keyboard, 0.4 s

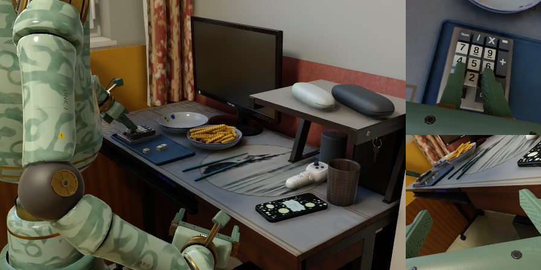R 9 532 890, 13 10 99, 95 27 -16, 110. L -246 529 1521, 53 75 41, 60 1 -80, 22. Base. Camera 579, 0 35 94, 100 1 0

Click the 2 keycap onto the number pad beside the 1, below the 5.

L> r3 s1 x22
